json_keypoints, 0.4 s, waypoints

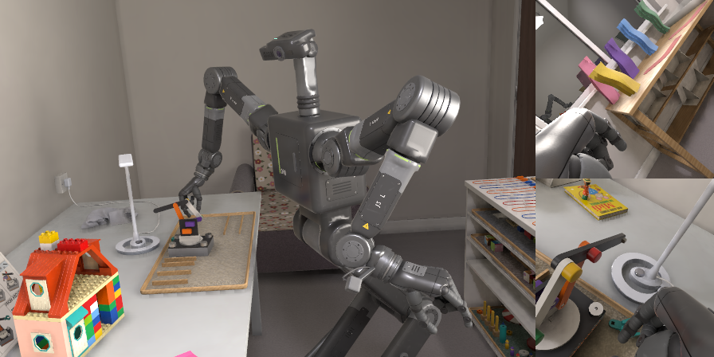R 251 -527 113, -2 29 -96, 96 -25 -10, 7, tips 15 31 125, 15 62 125, 6 44 74, -10 40 66, -22 40 60. L 46 622 169, -37 25 -89, 52 -74 -42, 35, tips 15 -12 124, 15 -81 125, 7 -44 74, -10 -41 66, -22 -39 60. Base. Camera 665 1323 696, -35 -90 -24, -92 38 -7
{"right": {"points": [253.7, -562.0, 227.9, 237.9, -523.4, 114.5, 263.6, -530.1, 111.8], "thumb": [15.2, 31.3, 124.6], "index": [15.3, 62.2, 125.3], "middle": [6.4, 44.0, 74.4], "ring": [-9.8, 40.3, 66.0], "little": [-21.6, 39.5, 59.7]}, "left": {"points": [91.4, 592.8, 276.7, 60.8, 602.0, 157.8, 32.1, 642.8, 181.2], "thumb": [15.5, -12.3, 124.1], "index": [15.0, -81.3, 125.3], "middle": [6.6, -43.6, 74.1], "ring": [-10.1, -40.6, 65.6], "little": [-21.7, -38.9, 59.5]}, "base": [0.0, 0.0, 0.000]}

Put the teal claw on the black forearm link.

{"right": {"points": [300.6, -565.0, 184.2, 287.4, -561.9, 64.2, 314.2, -564.6, 64.3], "thumb": [15.0, 31.1, 124.1], "index": [14.9, 62.5, 125.3], "ring": [-9.7, 40.4, 65.6], "little": [-21.2, 39.8, 59.8]}, "left": {"points": [91.3, 592.3, 277.0, 60.7, 601.4, 158.0, 31.9, 642.5, 181.5], "thumb": [15.4, -12.4, 124.1], "index": [14.9, -81.2, 125.3], "middle": [5.8, -43.6, 73.4], "ring": [-10.1, -40.6, 65.2], "little": [-21.5, -38.8, 59.5]}, "base": [-0.1, 0.1, 0.000]}
